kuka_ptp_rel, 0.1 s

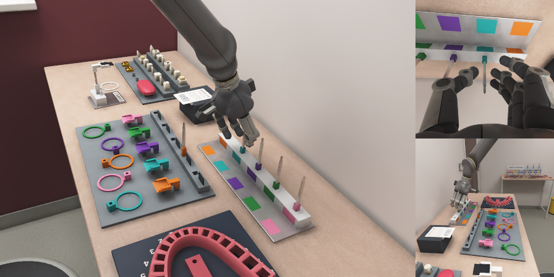R joints -14 59 8 80 -4 24 -114, 746 275 954, 30 23 -93, -56 83 2, 26, tips 0 -26 176, 30 39 179, 0 23 178, -30 25 178. Torso joints 926. Base. Camera 722 -516 1463, -8 83 -56, 99 12 4

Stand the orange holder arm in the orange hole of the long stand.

PTP_REL {A1 0.00, A2 -0.22, A3 0.00, A4 0.22, A5 -0.01, A6 0.00, A7 0.04}
GRIP(24.3)
